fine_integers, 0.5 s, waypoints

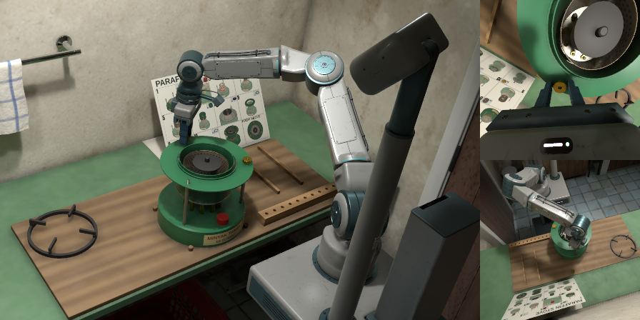R 619 130 243, 0 0 -100, -65 76 0, 32. Base. Camera -630 977 1253, 62 -53 -58, -58 -81 12
61893,13013,24327,-10865,29477,68,3237,0,0,0

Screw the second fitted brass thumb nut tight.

61932,13021,24396,-10952,29462,76,2403,-9,11,3
